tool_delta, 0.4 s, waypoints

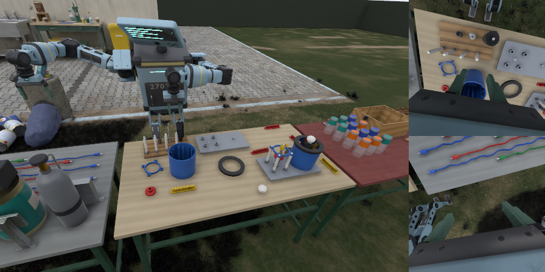R -915 504 996, 0 100 0, -97 0 -23, 110. L -145 544 959, 0 100 0, 98 0 22, 45. Base. Camera 833, 3 59 80, 100 -4 0

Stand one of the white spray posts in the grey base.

R500500500 L499502590500500501489 B500500500
